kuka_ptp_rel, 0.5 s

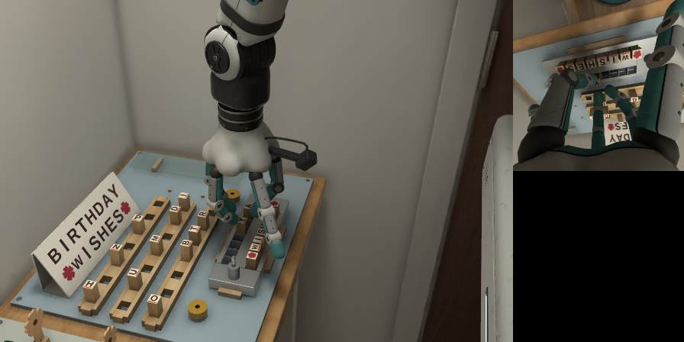R joints 26 40 118 1 22 -52, 463 -192 63, 0 0 -100, 90 44 0, 21, tips 0 -18 146, 110 -35 132, 11 15 147, -11 15 147, -110 -36 132. Torso joints 769. Base. Camera 234 445 597, 25 -78 -57, -95 -31 0

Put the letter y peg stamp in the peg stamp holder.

PTP_REL {A1 0.65, A2 -2.00, A3 0.15, A4 -0.02, A5 1.88, A6 34.20}
GRIP(20.4)
SET_index({index_x -1.3, index_y 0.1, index_z 1.3})
